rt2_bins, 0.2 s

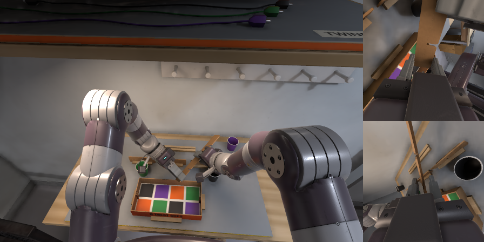R 446 -47 151, 59 42 -69, -33 -66 -68, 28. L 374 36 123, -32 -66 -68, -59 -42 69, 44. Base. Camera 24 5 767, 72 4 -70, 6 -100 0

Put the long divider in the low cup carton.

0 128 128 129 128 128 128 254 128 128 128 128 128 128 145 128 128 128
